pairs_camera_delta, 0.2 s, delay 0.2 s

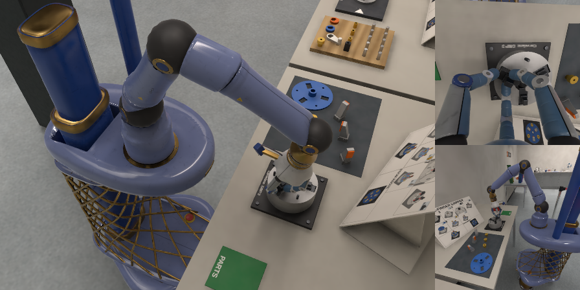R 165 100 1029, -11 47 87, 81 -47 36, 19, tips 0 -25 146, 14 4 147, -13 5 147. Base. Camera 1817, -2 -62 -78

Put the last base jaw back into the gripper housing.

position x=+1 y=+2 z=+1 rotation rx=+0.5 ry=+0.8 rz=+1.9 grip=-15 thumb thumb_x=+0 thumb_y=+0 thumb_z=+0 index index_x=-13 index_y=-2 index_z=-6 middle middle_x=+15 middle_y=-2 middle_z=-7 | base forward=+0 left=+0 turn_left=+0.0
